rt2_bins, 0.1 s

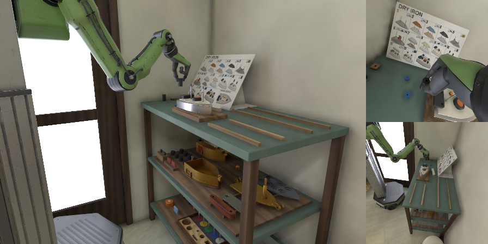R 586 -212 950, 15 22 -96, 85 -52 2, 6, tips 15 33 124, 15 64 125, 7 45 63, -10 42 56. Base. Camera -370 -940 1050, 77 58 -26, 60 -80 -1

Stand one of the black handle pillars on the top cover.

0 122 115 135 128 127 116 255 128 128 128 128 128 128 128 128 128 128 128 128 128 128 128
